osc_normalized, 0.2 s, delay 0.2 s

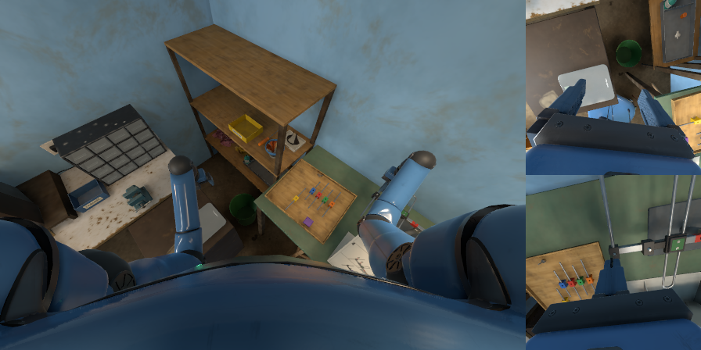R 446 -574 193, 0 0 -100, -72 -69 0, 3. L 477 273 208, 17 2 -98, 32 -95 3, 94. Base. Camera 98 -2 925, 51 -1 -86, -3 -100 0

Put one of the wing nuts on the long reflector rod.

[-0.002, 0.001, -0.002, 0.000, 0.000, 0.000, 1.00, 0.000, 0.000, 0.000, 0.000, 0.000, 0.000, -1.00, 0.000, 0.000, 0.000]
